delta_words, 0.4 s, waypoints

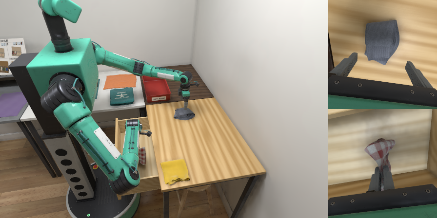R -183 952 794, -1 100 -3, 18 -2 -98, 6. L 138 817 1115, -1 100 1, 14 1 -99, 110. Base. Camera 1739, 0 62 79, 100 1 0

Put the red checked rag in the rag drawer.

R left 21 down 95 away 108 tipnear 16 tipright 4 close 2 L away 1 B500500500
